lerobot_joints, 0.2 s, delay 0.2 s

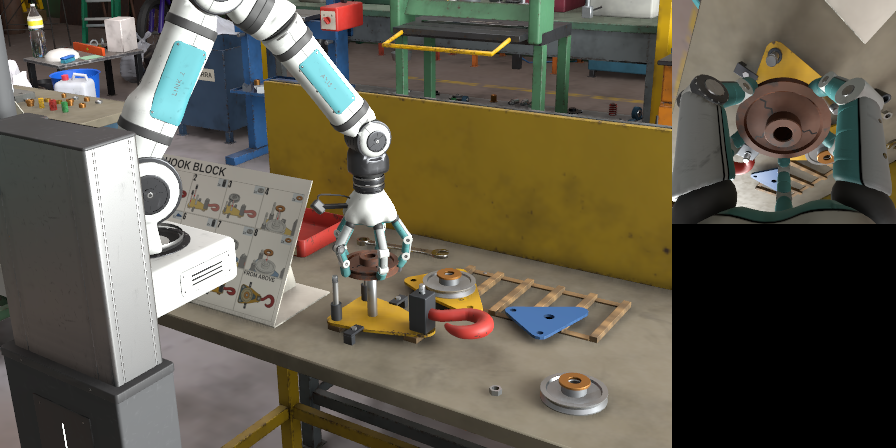R joints 29 19 124 0 37 -11, 434 -205 132, 0 0 -100, 95 -31 0, 96, tips 0 -59 146, 54 -18 146, 32 44 146, -32 44 146, -53 -18 146. Torso joints 697. Base. Camera -907 -1144 833, 74 57 -35, 59 -80 -4
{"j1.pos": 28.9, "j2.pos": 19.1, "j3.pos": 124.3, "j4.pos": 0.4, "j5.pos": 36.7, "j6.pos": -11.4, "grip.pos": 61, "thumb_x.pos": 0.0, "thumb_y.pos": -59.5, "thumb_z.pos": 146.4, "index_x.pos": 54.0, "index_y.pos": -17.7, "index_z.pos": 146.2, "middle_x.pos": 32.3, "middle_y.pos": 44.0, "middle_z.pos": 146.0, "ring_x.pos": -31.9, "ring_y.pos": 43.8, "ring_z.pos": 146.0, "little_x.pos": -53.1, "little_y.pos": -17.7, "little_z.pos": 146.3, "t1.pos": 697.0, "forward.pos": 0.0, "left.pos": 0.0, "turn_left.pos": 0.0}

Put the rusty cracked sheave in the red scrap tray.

{"j1.pos": 21.9, "j2.pos": 14.3, "j3.pos": 117.2, "j4.pos": 0.2, "j5.pos": 48.5, "j6.pos": -7.1, "grip.pos": 51, "thumb_x.pos": 0.0, "thumb_y.pos": -36.4, "thumb_z.pos": 142.8, "index_x.pos": 17.2, "index_y.pos": -5.7, "index_z.pos": 135.6, "middle_x.pos": 10.9, "middle_y.pos": 14.5, "middle_z.pos": 135.6, "ring_x.pos": -10.7, "ring_y.pos": 14.6, "ring_z.pos": 135.2, "little_x.pos": -17.4, "little_y.pos": -5.5, "little_z.pos": 135.7, "t1.pos": 697.2, "forward.pos": 0.0, "left.pos": -0.1, "turn_left.pos": 0.0}
